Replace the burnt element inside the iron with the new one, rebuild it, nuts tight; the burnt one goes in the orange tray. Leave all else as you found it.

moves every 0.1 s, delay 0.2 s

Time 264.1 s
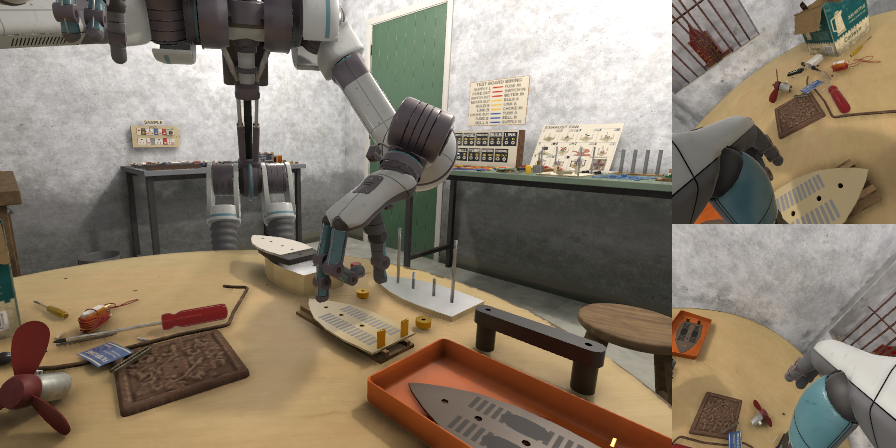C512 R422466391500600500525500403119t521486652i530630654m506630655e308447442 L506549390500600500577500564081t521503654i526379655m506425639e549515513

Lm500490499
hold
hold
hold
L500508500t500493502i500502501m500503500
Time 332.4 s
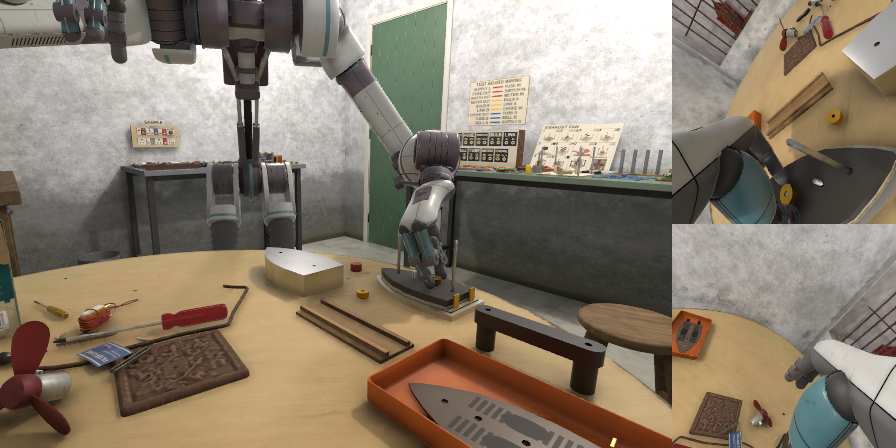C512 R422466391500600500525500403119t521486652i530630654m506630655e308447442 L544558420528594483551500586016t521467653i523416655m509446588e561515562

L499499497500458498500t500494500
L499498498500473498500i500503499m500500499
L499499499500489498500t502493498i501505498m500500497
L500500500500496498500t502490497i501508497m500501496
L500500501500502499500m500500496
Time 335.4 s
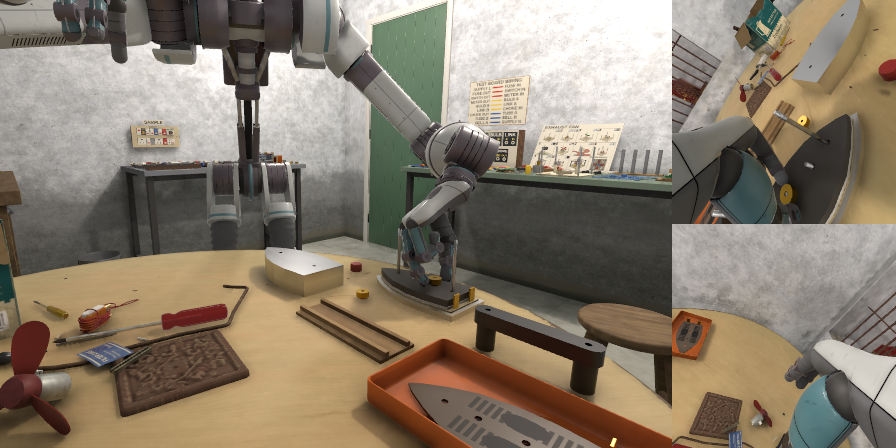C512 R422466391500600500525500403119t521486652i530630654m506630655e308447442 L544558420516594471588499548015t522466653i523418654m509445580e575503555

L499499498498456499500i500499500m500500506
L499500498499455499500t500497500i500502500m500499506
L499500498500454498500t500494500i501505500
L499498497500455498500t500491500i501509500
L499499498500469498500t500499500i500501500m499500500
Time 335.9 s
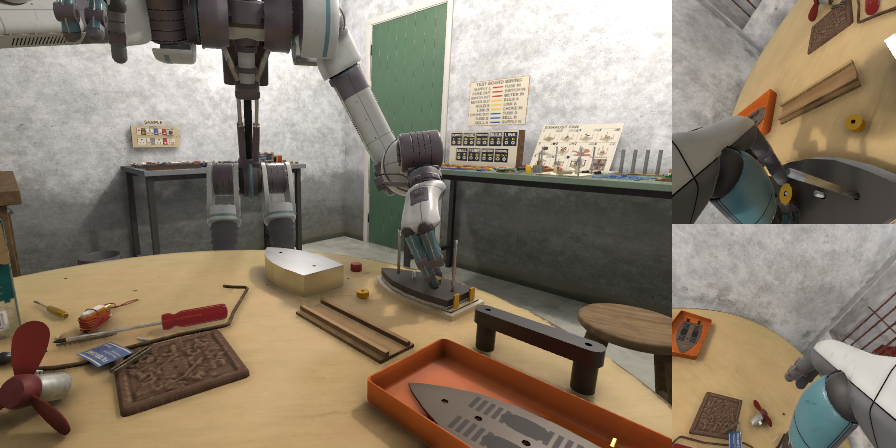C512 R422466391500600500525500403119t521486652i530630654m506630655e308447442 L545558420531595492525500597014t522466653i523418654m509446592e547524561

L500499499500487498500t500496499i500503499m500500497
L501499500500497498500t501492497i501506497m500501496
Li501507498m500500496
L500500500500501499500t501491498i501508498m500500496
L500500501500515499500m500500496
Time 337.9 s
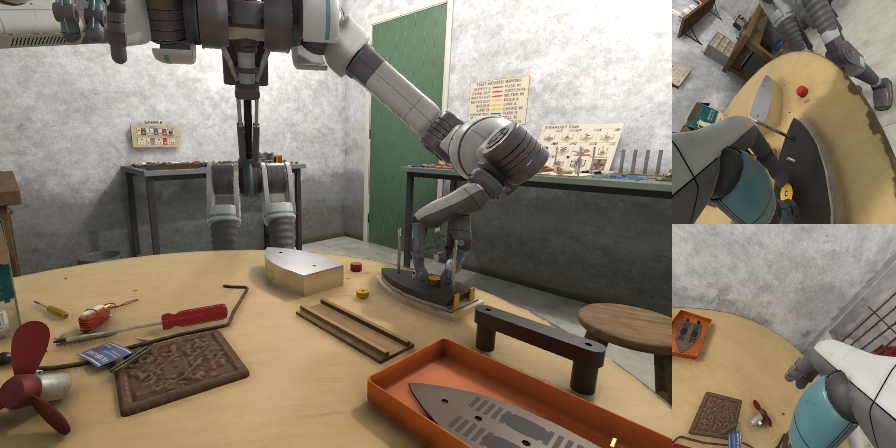C512 R422466391499600500525500403119t521486652i530630654m506630655e308447442 L545557420484593468589500455008t522461653i524422654m509444578e578497534

L499501500501493500500t499501500i500499500
L498501501501469500500t500501500i500499500
L497501501500452500500t500502500i500497500
L497499502499449500500i500498500
L497498501498452500500e495509547
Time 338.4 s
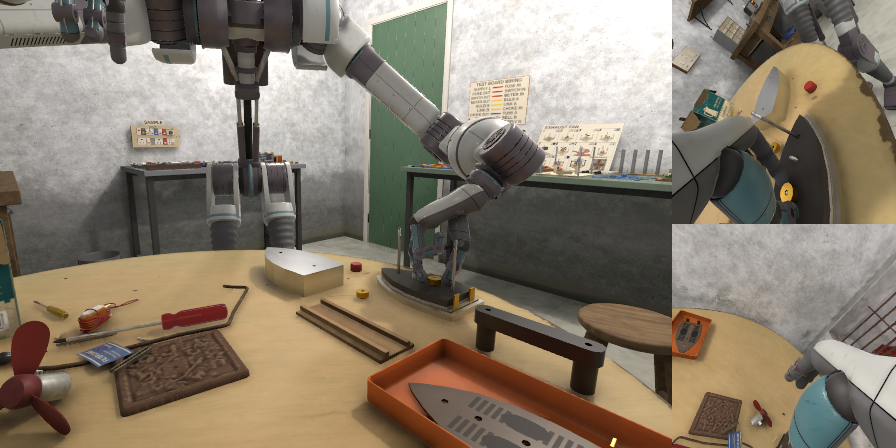C512 R422466391500600500525500403119t521486652i530630654m506630655e308447442 L545558420493594468598500478011t521463653i523420654m509444578e578498535

L497499499498455500500e478524541
L497500498498456500500t500502500m500501506e465534533
L497500499499456500500i499499500m500503509e458536526
L498498498499456499500t500502500i499498500m500502509
L498499498499456499500m500500507e438543507
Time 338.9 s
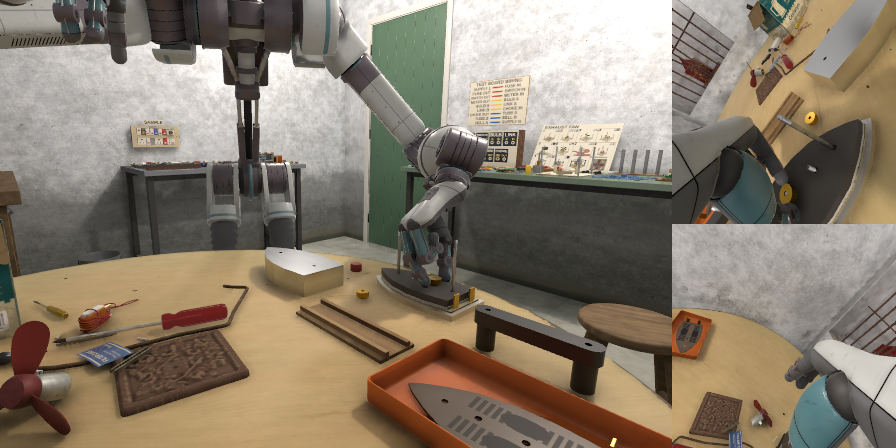C512 R422466391500600500525500403119t521486652i530630654m506630655e308447442 L545558420520594473580500561014t521466653i523418654m509445581e571508558

L499499498499456498500t500497500i500501500m500499507
L499499497500455498500t501495500i501505500
L499498496500454498500t500495500i501509500
L499499498500466498500t500496500i501508500
L499499499500484498500t500501500i500500501
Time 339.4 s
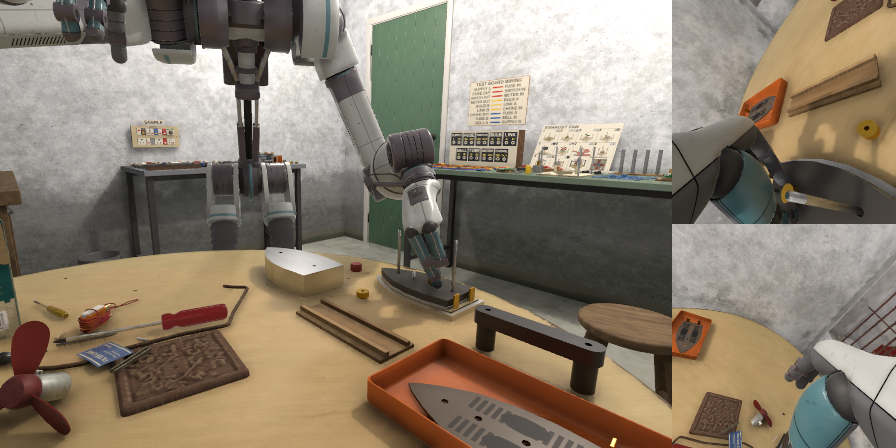C512 R422466391500600500525500403119t521486652i530630654m506630655e308447442 L545557420533594497510500600011t521464653i523419654m509446593e538529559

L501500500500495498500t501496499i500501499m500500499
L501501501500498498500t502492498i501505498m500500496
L500501501500512499500t501489497i501509497
L499500501500531500500t501493498i501506498m500500496
L500501503500542501500m500500496
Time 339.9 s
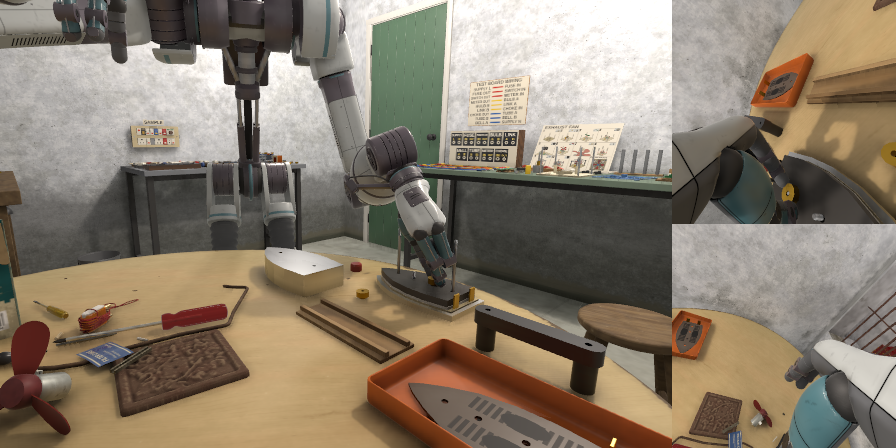C512 R422466391500600500525500403119t521486652i530630654m506630655e308447442 L545557420534594504488500599008t521462653i524422654m509445591e522535554

L501501503500545501500t502492498i501507498m500500496e576462519
L501501503500545502500t502491498i501508498m500500496
L501500502500544502500m500500496e568454500
L502500502500544502500m500500496e556457490
L502501502501544502500m500500496
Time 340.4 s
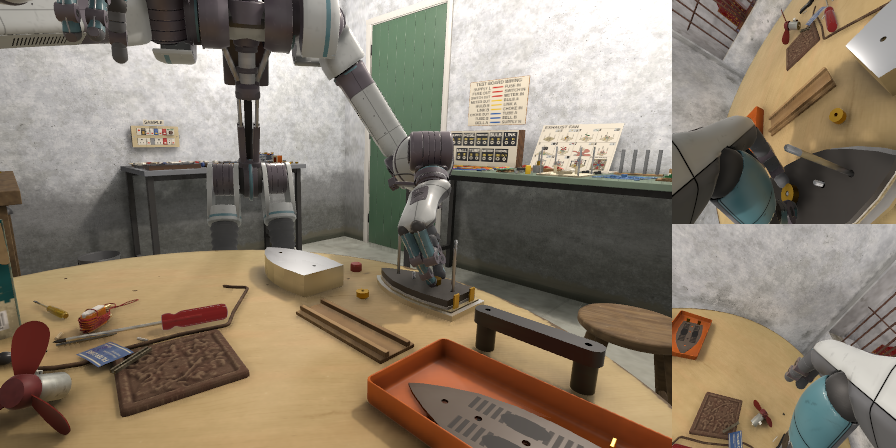C512 R422466391500600500525500403119t521486652i530630654m506630655e308447442 L545557420529593479561499579008t521462652i523422654m509445585e557518562

L503501502501544502500e529474472
L503501501501545502500m500499497
L502501500501547502500
L503501499502553502500
L503501499502552501500
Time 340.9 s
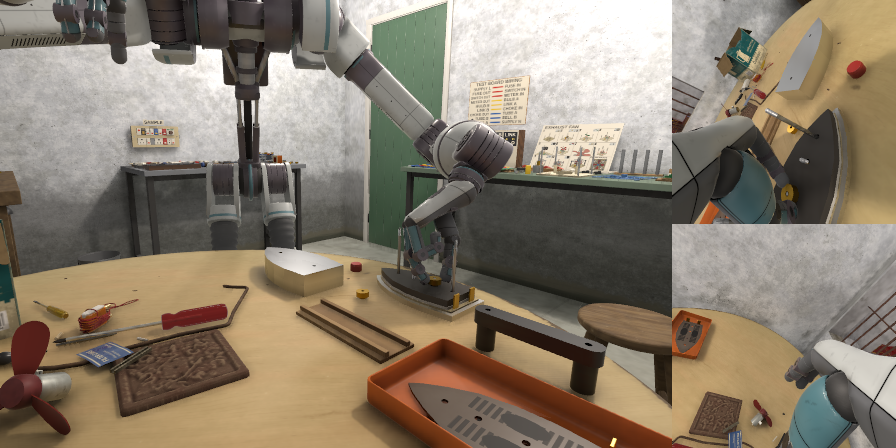C512 R422466391499600500525500403119t521486652i530630654m506630655e308447442 L545557420504593465600499509008t521462653i523422654m509445579e577502551

L501500499502532501500
hold
L500500501501502500500
hold
hold
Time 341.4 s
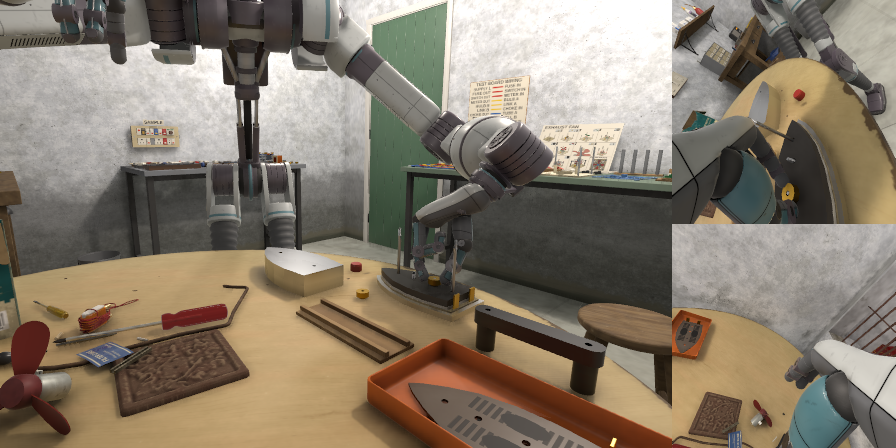C512 R422466391500600500525500403119t521486652i530630654m506630655e308447441 L545557420483594469588500453008t521462653i523422654m509444579e578497531

L500501500501501500500t501494499i501506499
L500501500501503500500t500498500i500502500
L500501500500503500500t500501500i500499500
L499501500500498500500
L498501501500477500500t500501500
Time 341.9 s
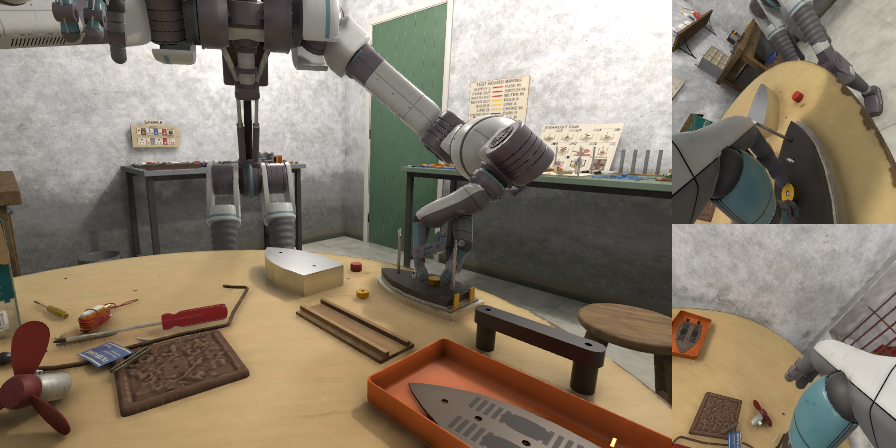C512 R422466391500600500525500403119t521486652i530630654m506630655e308447442 L545557420483594470587500451009t521462653i523421655m509444579e578497529

L497501501500455500500t500501500i500499500
L498500502499448500500t501503500i500498500
L498499501499450500500i500497500e494510551
L497499500498453500500m500501502
L497499498498456500500t500501500i500498500m500501506e483516535
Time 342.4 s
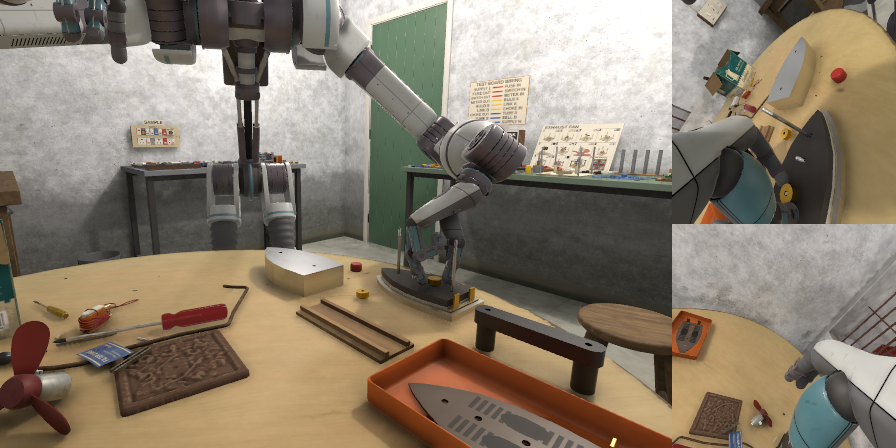C512 R422466391500600500525500403119t521486652i530630654m506630655e308447442 L545558421504594467599500510013t521465653i523420655m509444579e578500545

L497499498498457500500t500501500m500502509
L498499498498457499500m500501509e460535519
L498499498499457499500i500499500m499500507
L498499497499456499500t500499500i499500500m499499506e433547501
L499498496499455498500t500495500i500504500
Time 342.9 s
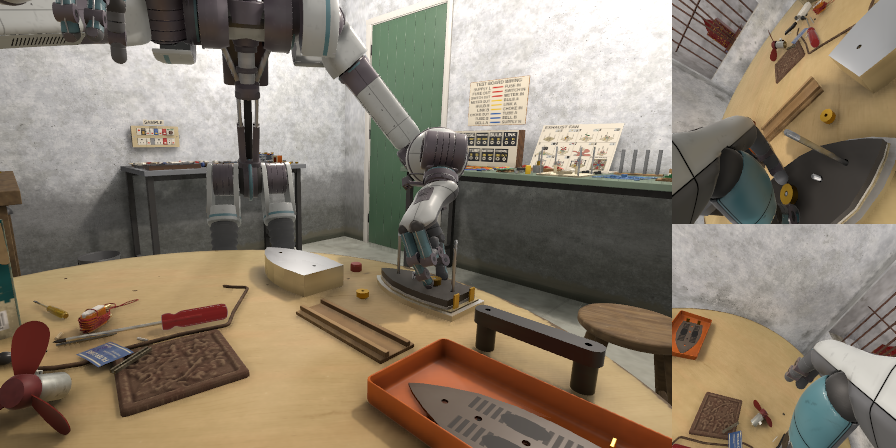C512 R422466391500600500525500403119t521486652i530630654m506630655e308447442 L544558420527594480560500580015t522467653i523417655m509446588e566511561

L499499497500454498500t500492500i501508500
L500499498500462498500t499500500i500502500
L500499498500479498500t500498499i500502499m500500499
L500499499500492498500t501494498i500504498m501501496
L501499500500497498500t501490498i501508498
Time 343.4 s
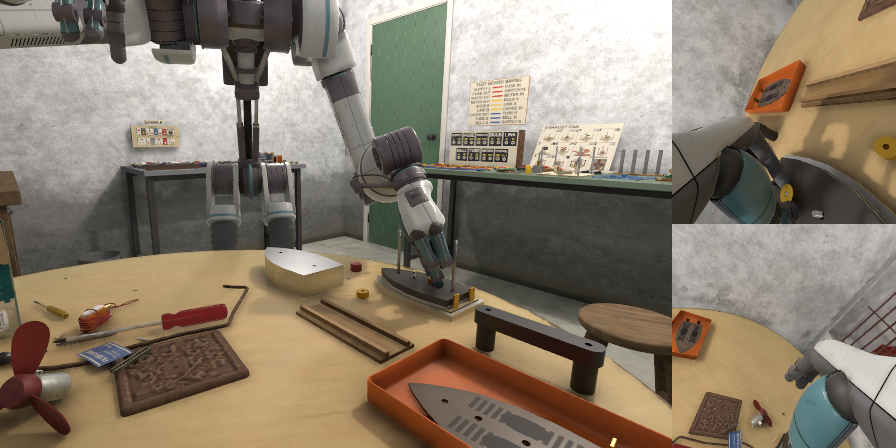C512 R421466391500600500525500403119t521486652i530630654m506630655e308447442 L544557420532595503491500600010t521464653i524421655m508445593e531532556

L500500501500506499500m500500496
L500501501500525500500m500500496
L500501502500540500500t501492498i501508498m500500496
L502501503499544501500t501491498m500500496
L503501503500543502500m500500496e572455511
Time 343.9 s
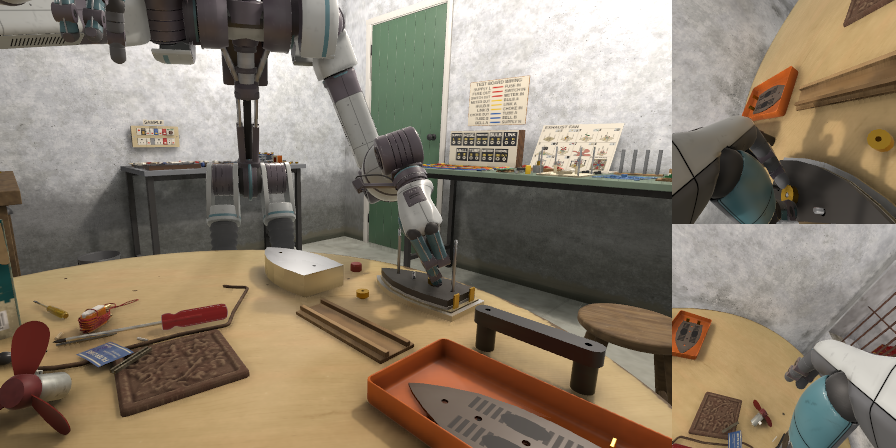C512 R421466391500600500525500403119t521486652i530630654m506630655e308447442 L544557420535594497511499599007t521462653i524423654m509446587e534530557

L502501502500543502500m500500496
L502502501500543502500m500500496e558454492
L503502501500542502500e544462483
L504502501501542502500m500499497
L504501500501543502500e518482468
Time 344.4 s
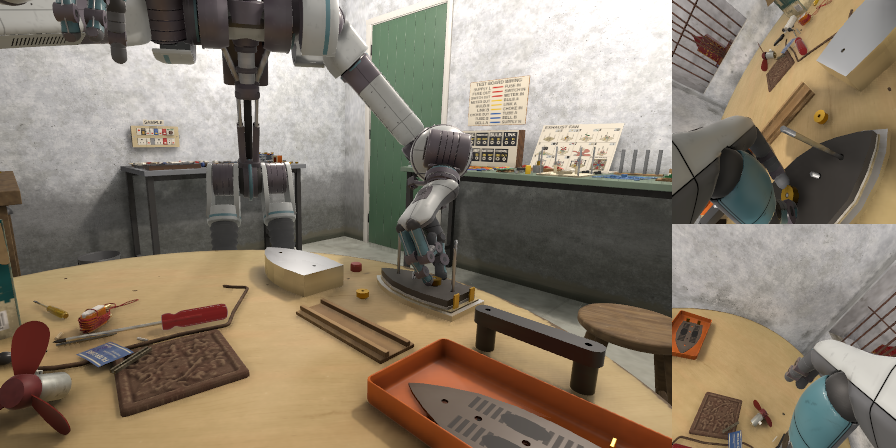C512 R422466391500600500525500403119t521486652i530630654m506630655e308447442 L544557420523593473579499561006t521461653i524424654m509446581e571507560

L503502499501544502500e507491462
L503502499501548501500
L503502498501554501500
L502501497502546501500t501496499i501504499
L500501497502524501500t501500500i500501500
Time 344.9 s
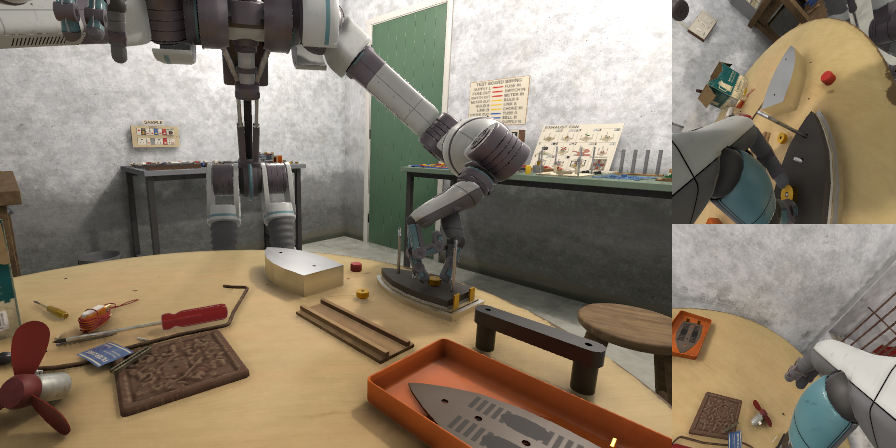C512 R422466391499600500525500403119t521486652i530630654m506630655e308447442 L545557421494594465598499481007t521461653i524423654m509445579e580497544

L499501498501508500500t500501500i500499500
L499501500501503500500t499501500
L499501500501489500500t499501500i500499500
L498501500500464500500i500499500
L497501502500450499500t500502500i500497500
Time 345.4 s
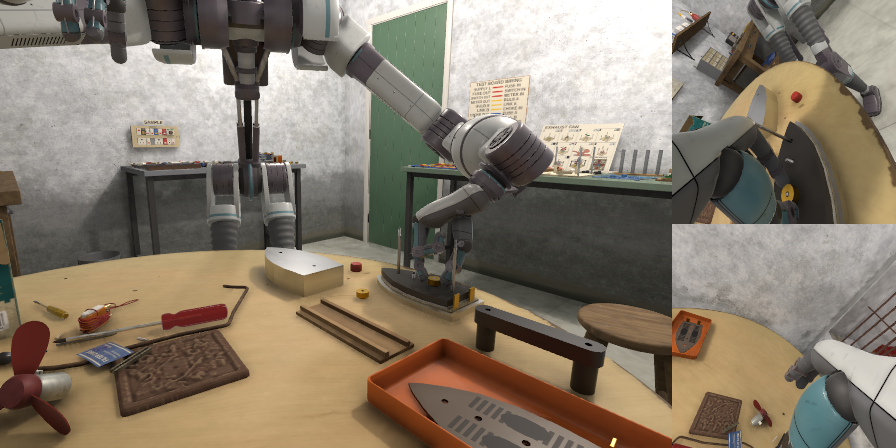C512 R422466391500600500525500403119t521486652i530630654m506630655e308447442 L544557420483594470588500452010t522463653i524422654m509445579e579496529

L498499502499450500500t500503500i499497500
L498499500498453500500i499497500e495509545
L497499499498456500500t500502500i499499500m500501503e478524540
L497499498498457500500i500499500m500500507e468532533
L498499498498457500500m500502509
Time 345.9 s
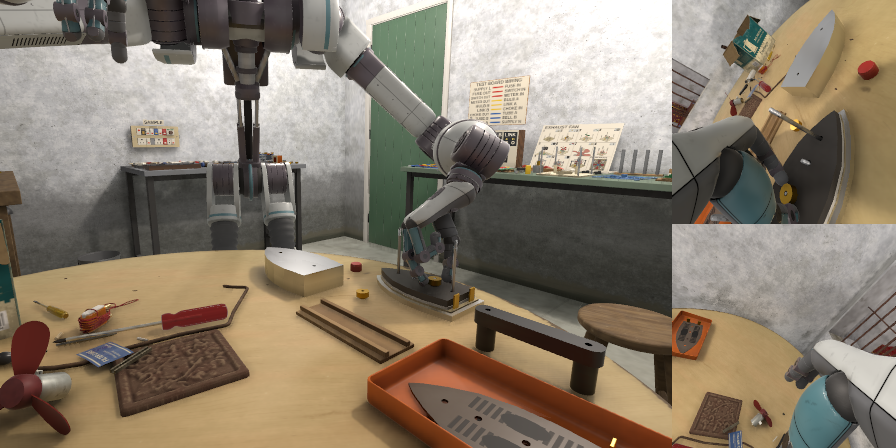C512 R422466391500600500525500403119t521486652i530630654m506630655e308447442 L545558420512594469594499534014t521466653i523418654m509445579e579499551

L498498498498457499500i500499500m500502506e452538516
L498499498499456499500t501501500m500502505
L499500498499455499500t501497500i500501500m500499506
L499499497499454498500t500493500i500504500
L499498497500455498500t500490500i501508501
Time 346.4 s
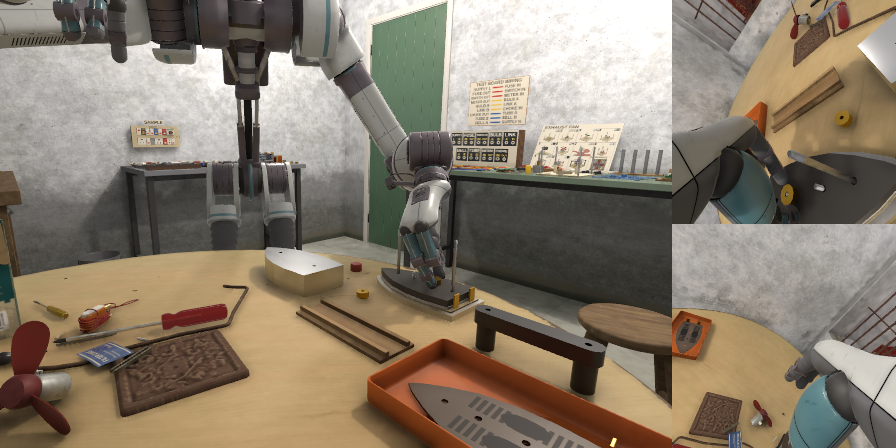C512 R422466391500600500525500403119t521486652i530630654m506630655e308447442 L544558420530594487541500591015t521467653i523417654m509448589e556519562

L499499498500469498500t500500501i501508501
L499499499500487498500t501499499i500499499m500500499
Lt502494498i500501498m500500497
Lt501491497i500503497m500501496
L500500500500501499500t501497499i500500499m500500496
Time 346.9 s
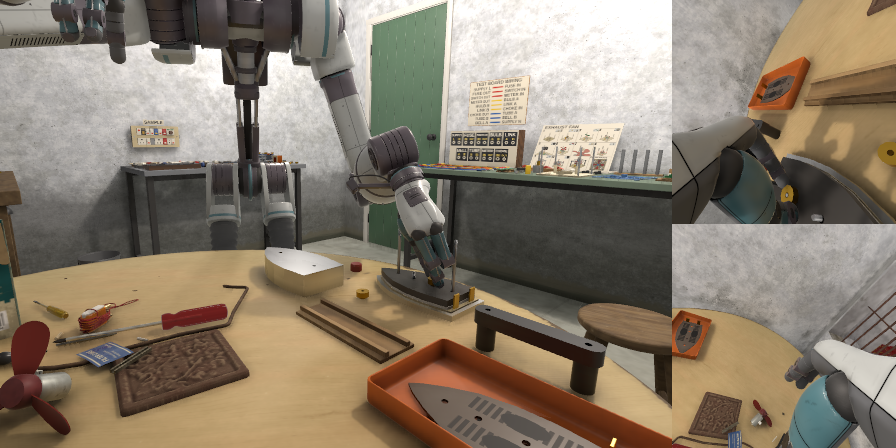C512 R421466391500600500525500403119t521486652i530630654m506630655e308447442 L544557420533594504489500599010t521464653i523422655m509446592e527533555

L500500501500515499500t500497499i500501500m500500496
L500500502500533500500m500500496
L502501503500542501500t500495499i500503500m500500496e571466522
L503501503499544501500t500494499i501504499m500500496
L503501502500544502500t500493499i501505499m500500496e573453506
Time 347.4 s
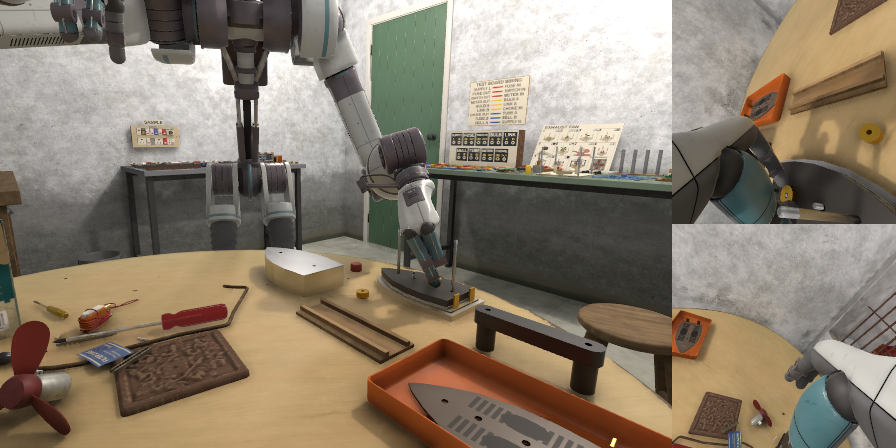C512 R421466391500600500525500403119t521486652i530630654m506630655e308447442 L544557420535593493520499598008t522463653i523421654m509446586e538529559

L502501502501544502500t500492498i501506498m500500496
L503501501501543502500t500492498i501507498m500499497e552457487
L504501501500543502500m500499498
L503501501500544503500m500498498e522478472
L503501500501545502500
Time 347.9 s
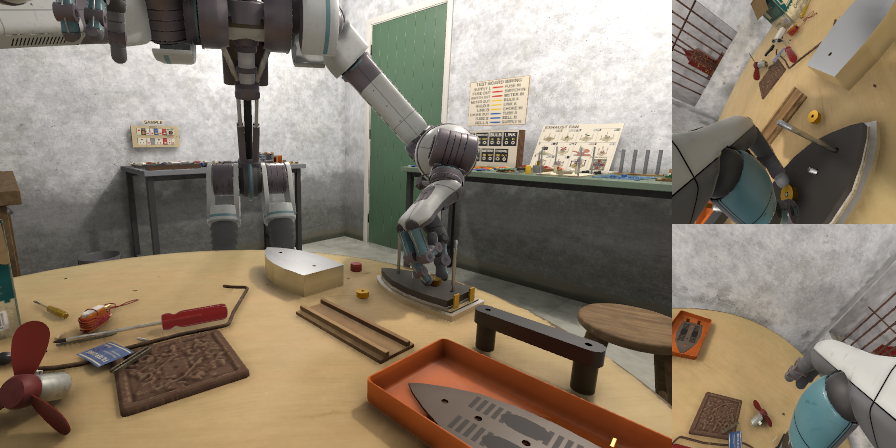C512 R422466391500600500525500403119t521486652i530630654m506630655e308447442 L544558421520593471585498553007t522461653i524423654m509445580e573506559

L503501499502547502500
L503501499502552501500
L502500498501549501500t500495499i501505499
L501500498501530501500t499499500i500501500
L499500499502512500500t499500500i500500499
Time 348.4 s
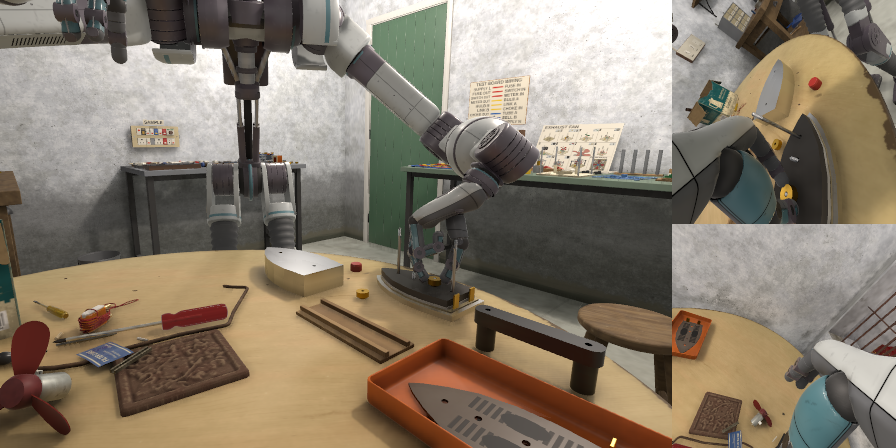C512 R422466391499600500525500403119t521486652i530630654m506630655e308447442 L545557421489593466595499468007t523461652i524422654m509444579e580497539

L499500500501504500500t498501500i500500499
L499501500501495500500i500499500
L498501501501472500500t499500499
L497501501500453500500t500501499i500499500
L497500502499449500500
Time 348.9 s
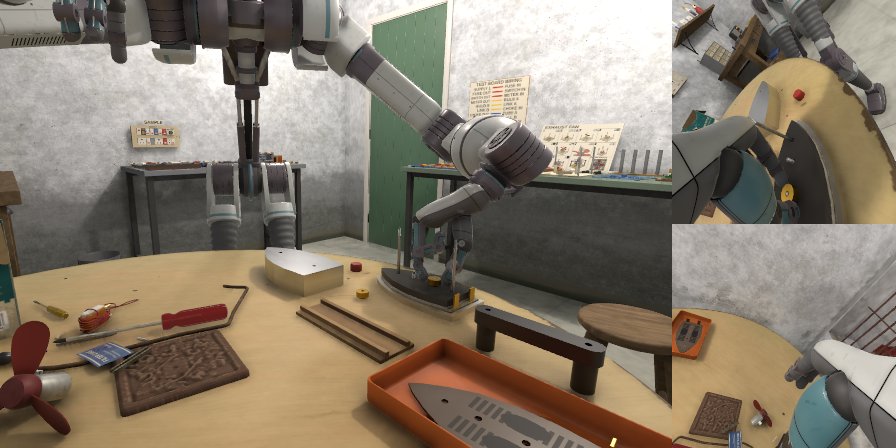C512 R422466391500600500525500403119t521486652i530630654m506630655e308447442 L545557420486594469591500459011t522463653i523420654m509444579e579496530

L497498501499452500500t499503501i499496501m500501503
L496498499498455500500t499503501i500500501m499502514e481522540
L498499498498456500500i500504501e467534535
L498500499499458500500i501509500
L500498499498471499500t500495499i500502499
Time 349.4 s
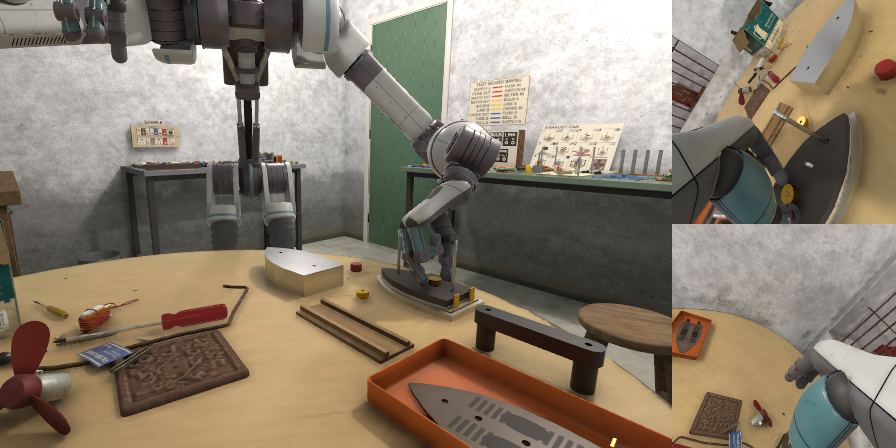C512 R422466391500600500525500403119t521486652i530630654m506630655e308447442 L544558420515594470589500545014t521466653i523418655m509446587e576502554

L500499500498487499500t501489498i501505498m500500497
L501500500499496499500t501487497i501507497
L501501500500500500500t501490498m500500496
L500501501500515500500t501493499m500500496e514488495
L501501501500533500500m500500496
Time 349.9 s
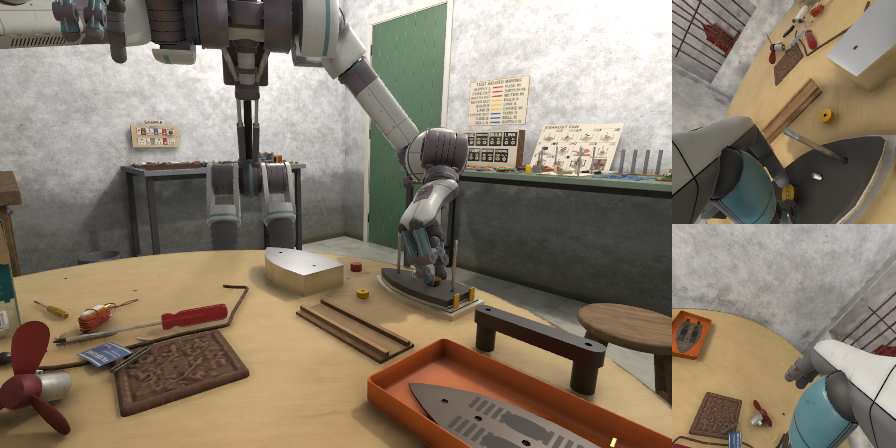C512 R422466391500600500525500403119t521486652i530630654m506630655e308447442 L545557420525594476568500573006t521461652i524422654m508446589e566512562

L503502501500542500500i501507498m500500496e530472476
L504502500501544501500t500496499i500502500m500500496
L503502500501545501500t498499500
L503503499501550501500
L503502498501555501500m500500501
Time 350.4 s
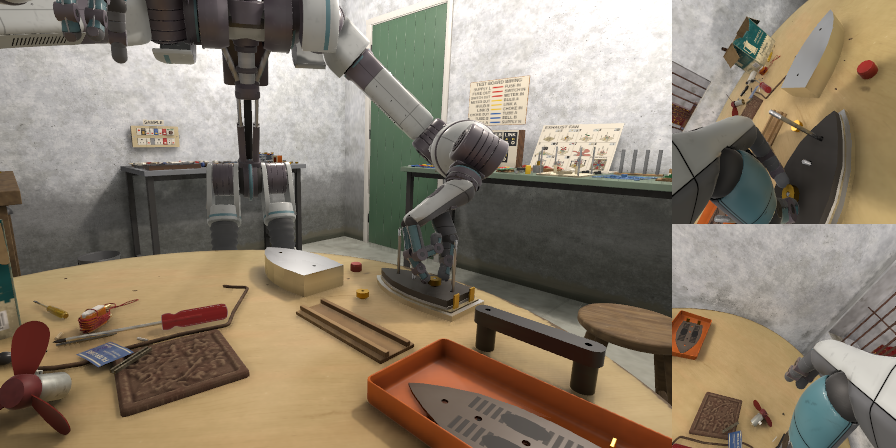C512 R422466391499600500525500403119t521486652i530630654m506630655e308447442 L545557421507594465598499518006t524460652i523422654m508446583e577501553

L502500497502544501500t500498499i500502499m500500501
L500500497502522500500t502498499i500499500
L499500499501508500500t502499500i500499500
L499499501501503500500t501499500i500499500m500500499
L500500501501502500500t501500500i500499500
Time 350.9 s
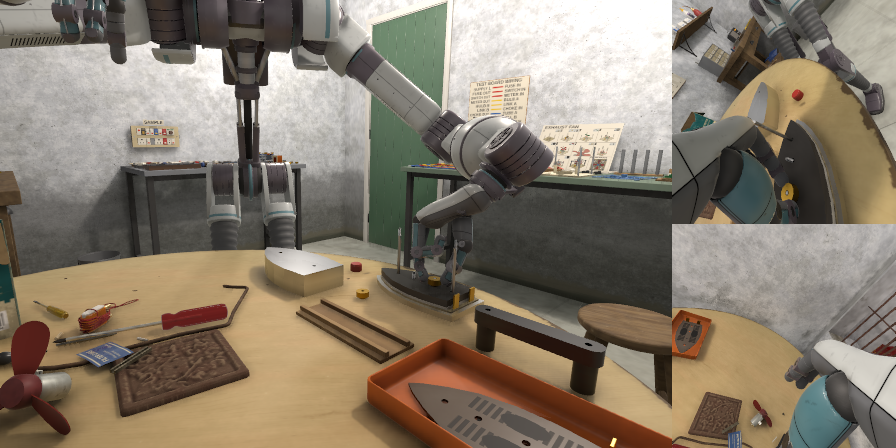C512 R422466390499600500525500403119t521486652i530630654m506630655e308447442 L545558420483594469587500451009t523462653i523421654m508446584e578497530

Lt501500499i500498500
Lt501501499i499498500
hold
Lt501500500
L499497500500496500500t501501500i500499500
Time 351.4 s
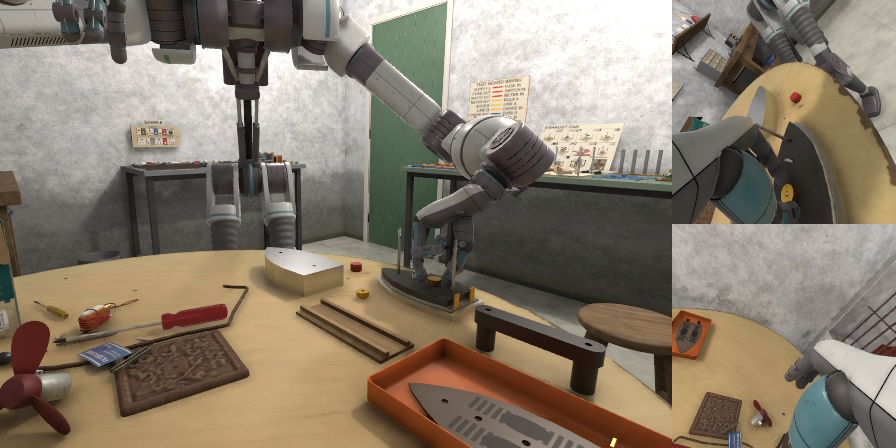C512 R422466391500600500525500403119t521486652i530630654m506630655e308447442 L545557420482594471586500449012t523464652i523419654m508446583e578496529

L499495500500489500500t500501500
L499492500500481500500i500499500
L499489501499473500500t499502500i500498500m500501504
L498488501499468500500t498503500m500500506
L498490501499466500500
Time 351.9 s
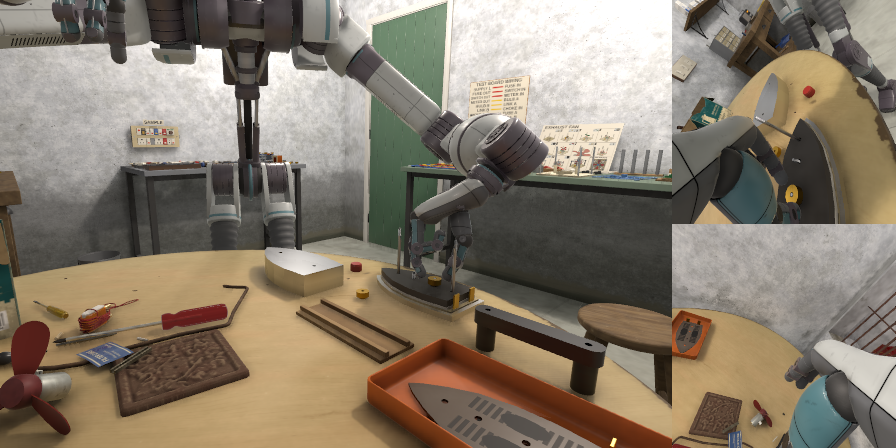C512 R422466391500600500525500403119t521486652i530630654m506630655e308447442 L545555420489594468595500468014t524465652i523417654m508446583e579497534

L496492498500466500500t498502501m500499505e498506531
L492494494501466501500
L484496488503466502500m500500503
L476497482505466503500m500500503
L466499486507468505500
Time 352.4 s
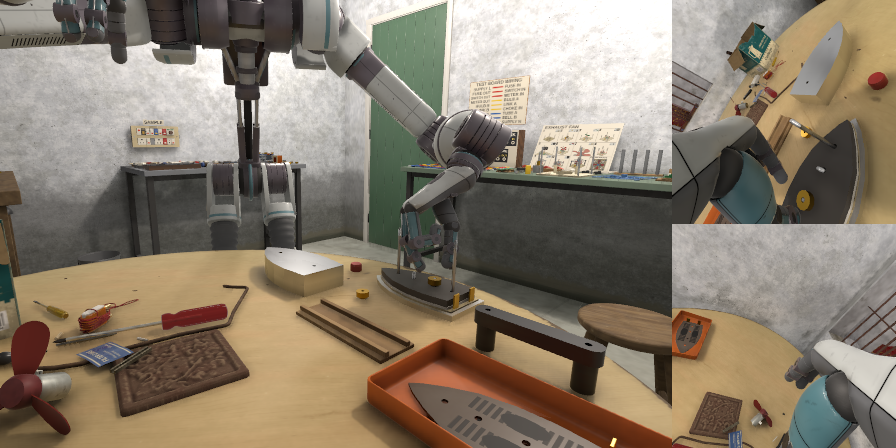C512 R422466391500600500525500403119t521486652i530630654m506630655e308447442 L543550419510595470595500531018t521469653i523416654m509446590e579499550

L459499497509471508500e471527496
L455500509509475510500e470527502
L456500516509479510500e472524507
L464501516507484508500
L474500511505489506500
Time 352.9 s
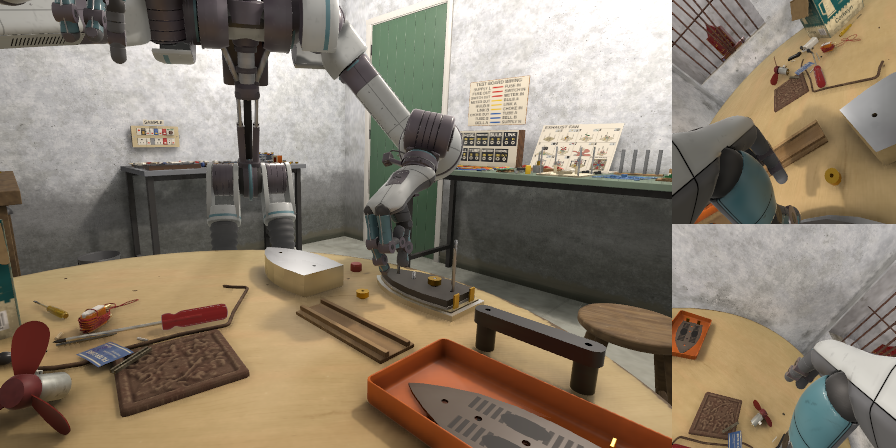C512 R422466391500600500525500403119t521486652i530630654m506630655e308447442 L523550418508599492566501576018t521469653i523416654m509446593e567511548

L485501507503494504500
hold
hold
L500501500
L500508500
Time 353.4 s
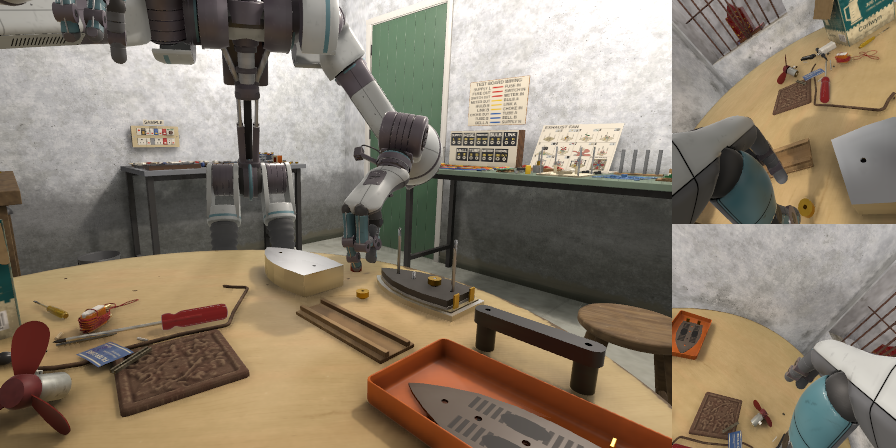C512 R422466391500600500525500403119t521486652i530630654m506630655e308447442 L513550423500600499554500584018t521469653i523416654m509446593e559517551

L500517500501500500500
L499526501
L499530501t500497500
L499527501t500494500i500504501
L500519501t500491500i500507501
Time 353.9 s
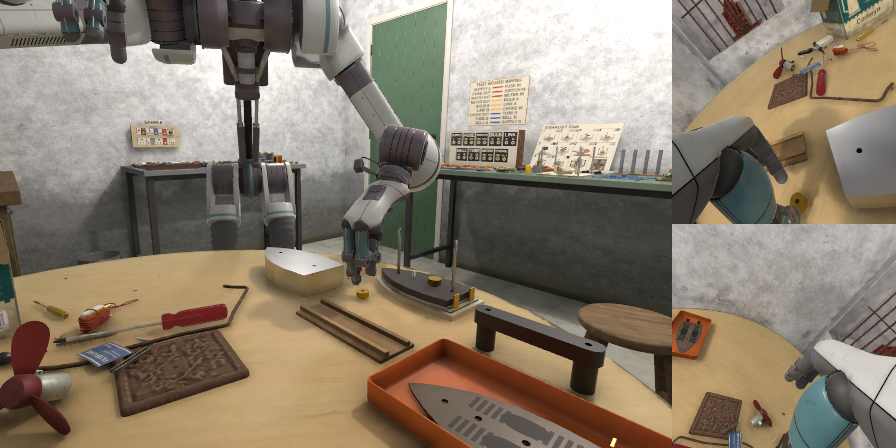C512 R422466391500600500525500403119t521486652i530630654m506630655e308447442 L512559423500600501554499584018t521469653i523416654m509446593e557518552

L500509500t500495500i501510500
Lt500495500i501506500
Lt500498499i501504499
Lt501493498i501507498m500500498
Lt501490497i501511497m500501496
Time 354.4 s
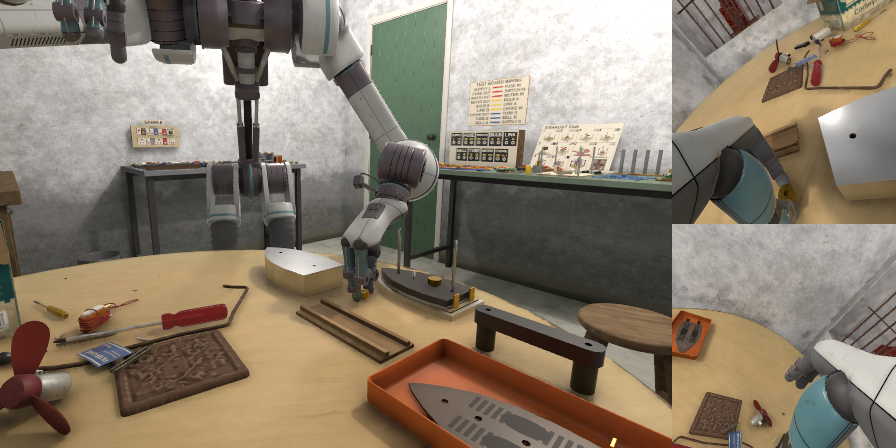C512 R422466391500600500525500403119t521486652i530630654m506630655e308447442 L512565423500600500554500584008t521462654i523422656m509446593e556519553

Lt501489497i501512497
L500499500t501489497i502512497m500500496
L500492500m500500496
L502482500m500500496
L508471498500502500500m500500496
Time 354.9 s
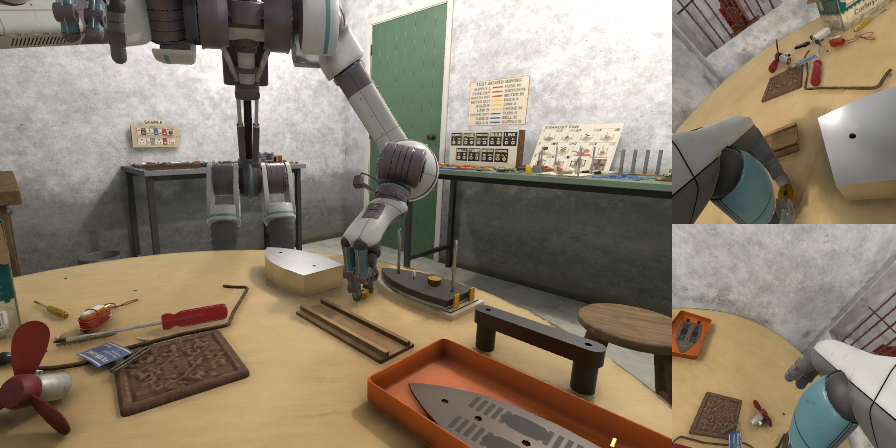C512 R422466391500600500525500403119t521486652i530630654m506630655e308447442 L512565424500600500554500584006t521461653i523423655m509446588e555519553

L516466497500504500500
L531476495500506500500t502489497m500500496e521484492
L543490496500507501500e521483496
L544500507501499501500m500500496
L537501517500489500500
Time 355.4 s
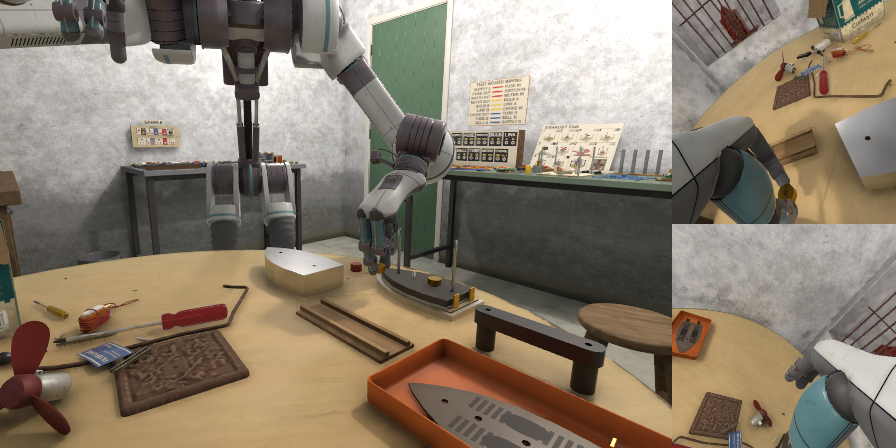C512 R421466391500600500525500403119t521486652i530630654m506630655e308447442 L522552422501600499560500580006t521461653i524423655m509446582e563514551

L526502519500487500500m500499498
L517500515500490499500
L507500507500494499500
hold
L500501500
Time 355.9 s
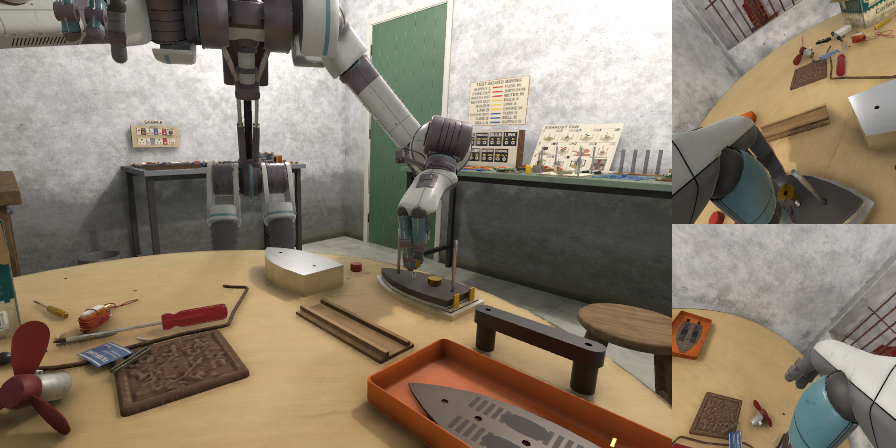C512 R422466391500600500525500403119t521486652i530630654m506630655e308447442 L538552429500600500547500588007t521461653i524423655m509445579e568509561

hold
hold
hold
hold
L500503500
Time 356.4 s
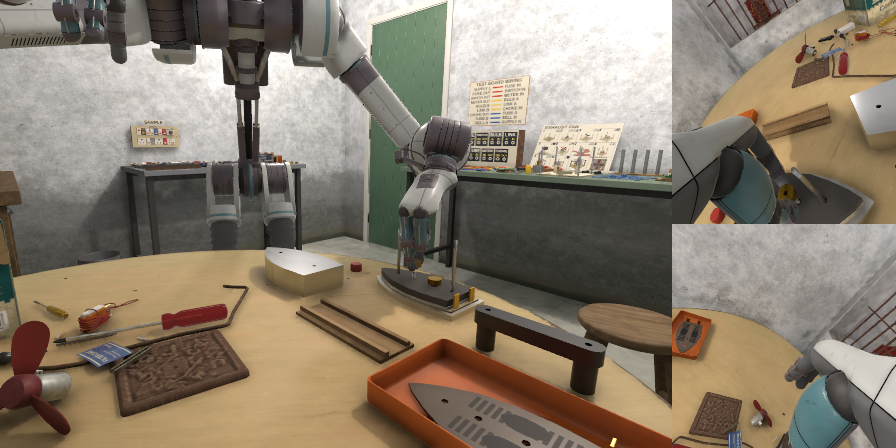C512 R422466391500600500525500403119t521486652i530630654m506630655e308447442 L538553429500600500546500589007t521461653i524423655m509445579e568509562

L500505500
L499506501
L500505501
L500506501
L500506500
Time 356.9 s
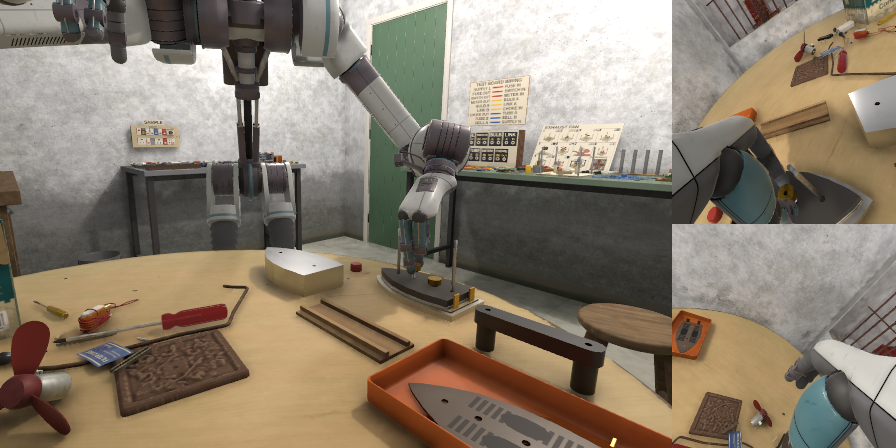C512 R422466391500600500525500403119t521486652i530630654m506630655e308447442 L537555429500600500546500589007t521461653i524423655m509445579e568510563

L500506500
L500504500t503489497m500499500
hold
hold
L500501500500521500500e514490486
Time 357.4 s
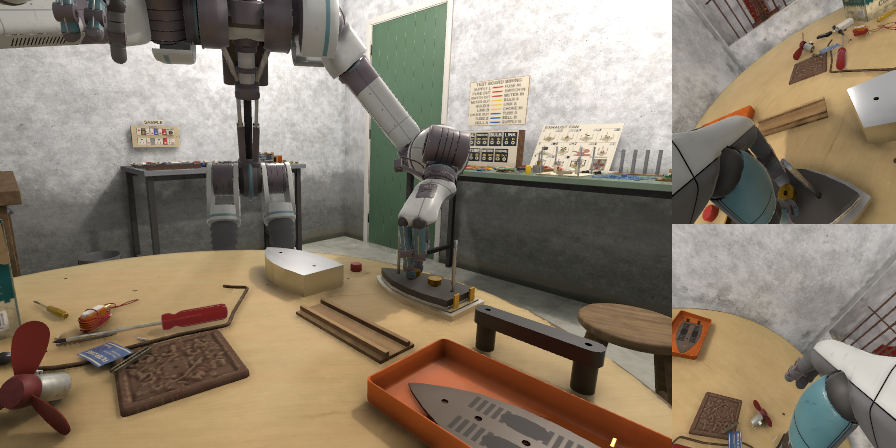C512 R422466391500600500525500403119t521486652i530630654m506630655e308447442 L537557429500600500546500589007t522461653i524423655m509445579e567510563

L500501499501541500500
L500501499501549501500e521481458
L500501499501552501500
L499501499501554501500
L499500499501555500500t501490498
